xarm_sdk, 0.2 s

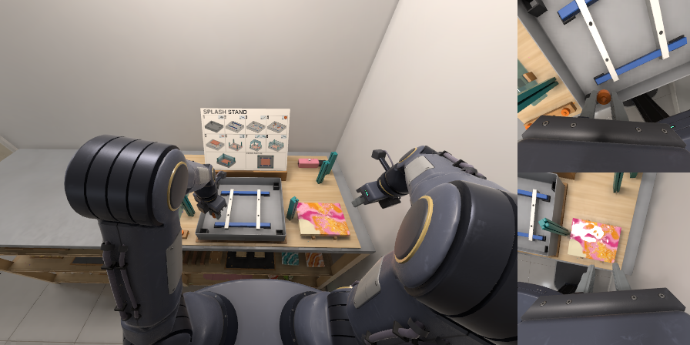R 361 -332 260, 25 6 -97, 26 -97 0, 32. L 393 171 127, 0 0 -100, -53 -85 0, 24. Base. Head 0 47. Camera 52 -1 731, 68 0 -73, 0 -100 0
right.set_servo_cartesian([360.7, -331.6, 260.3, 179.8, -15.0, 15.0])
right.set_gripper_position(247)
left.set_servo_cartesian([393.3, 170.5, 126.6, -179.8, 0.0, -32.1])
left.set_gripper_position(188)
base.move(0.0, 0.0, 0.0)
head.move(0.0, 47.0)

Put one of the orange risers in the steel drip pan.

right.set_servo_cartesian([360.6, -331.7, 260.1, 179.8, -15.0, 15.0])
left.set_servo_cartesian([421.3, 121.1, 129.0, -179.8, 0.1, -29.6])
left.set_gripper_position(0)
base.move(-0.1, 0.0, 0.0)
